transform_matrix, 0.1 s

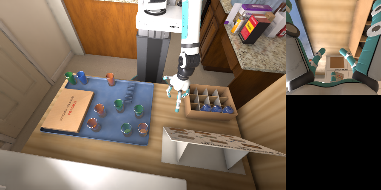R 534 187 936, 0 1 -100, 80 61 0, 158, tips 0 -118 127, 111 -36 129, 16 23 146, -69 95 129, -34 -10 154. Base. Camera 986 47 1552, -56 -6 -83, -14 99 2
matrix: -0.606 0.795 0.000 0.534 0.795 0.606 0.006 0.187 0.005 0.004 -1.000 0.936; gripper: 0.158; thumb: 0.000 -0.118 0.127; index: 0.111 -0.036 0.129; middle: 0.016 0.023 0.146; ring: -0.069 0.095 0.129; little: -0.034 -0.010 0.154
base: 0.000 0.000 0.000

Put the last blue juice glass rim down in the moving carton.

matrix: -0.466 0.885 0.000 0.523 0.885 0.466 0.006 0.124 0.005 0.002 -1.000 0.936; index: 0.111 -0.036 0.130; middle: 0.016 0.022 0.146; little: -0.033 -0.010 0.154
